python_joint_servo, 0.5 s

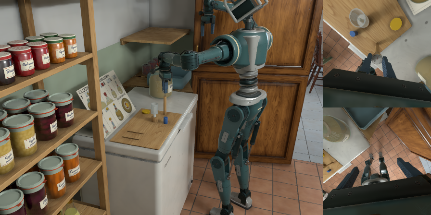R joints 124 34 -91 98 -59 102 -112, 399 -120 444, 0 0 -100, 0 -100 0, 110. L joints 77 93 -86 121 86 -82 85, 322 419 174, -1 0 -100, 84 -54 -1, 30. Torso joints 502. Base. Camera -842 1729 817, 62 -68 -40, -74 -67 0
right.servo_j([2.161, 0.585, -1.595, 1.718, -1.032, 1.789, -1.954])
right.gripper.move(0.110)
left.servo_j([1.335, 1.628, -1.501, 2.107, 1.504, -1.429, 1.487])
left.gripper.move(0.030)
torso.move(0.502)
base.move(0.000, 0.000, 0.000)

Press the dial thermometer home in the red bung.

left.servo_j([1.471, 1.624, -1.279, 2.101, 1.678, -1.739, 1.482])
left.gripper.move(0.020)
